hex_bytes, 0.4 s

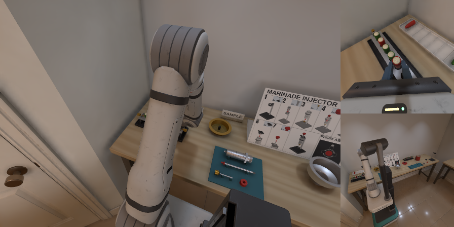R 4 603 586, -40 70 59, 82 0 57, 22. Base. Head -67 43. Camera 693, 0 68 73, 100 0 0

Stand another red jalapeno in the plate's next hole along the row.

72C8008CA800800800D14800800800800800
